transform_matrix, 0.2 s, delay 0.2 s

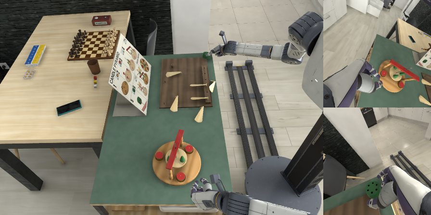R 144 -791 43, 62 -50 -60, -75 -60 -28, 49, tips 15 4 125, 15 91 126, 6 44 74, -10 40 66, -21 39 60. L 621 37 194, -28 -77 -57, -91 3 41, 0, tips 15 -37 124, 16 -57 126, 6 -44 74, -10 -40 66, -22 -39 59. Base. Camera 810 367 1084, -16 -62 -77, -94 34 -9
right matrix: 0.220 -0.753 0.620 0.144 -0.624 -0.597 -0.504 -0.791 0.750 -0.276 -0.601 0.043; gripper: 0.049; thumb: 0.015 0.004 0.125; index: 0.015 0.091 0.126; middle: 0.006 0.044 0.074; ring: -0.010 0.040 0.066; little: -0.021 0.039 0.060
left matrix: 0.297 -0.912 -0.283 0.621 -0.637 0.032 -0.770 0.037 0.711 0.409 -0.572 0.194; gripper: 0.000; thumb: 0.015 -0.037 0.124; index: 0.016 -0.057 0.126; middle: 0.006 -0.044 0.074; ring: -0.010 -0.040 0.066; little: -0.022 -0.039 0.059
base: 0.000 0.000 0.000

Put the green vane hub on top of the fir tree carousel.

right matrix: 0.222 -0.753 0.619 0.154 -0.627 -0.596 -0.501 -0.800 0.746 -0.277 -0.605 0.028; gripper: 0.043; thumb: 0.014 0.005 0.124; index: 0.015 0.088 0.125; middle: 0.006 0.044 0.073
left matrix: 0.297 -0.912 -0.283 0.621 -0.637 0.032 -0.770 0.037 0.712 0.409 -0.571 0.194; middle: 0.006 -0.043 0.073; ring: -0.010 -0.040 0.065; little: -0.021 -0.039 0.059
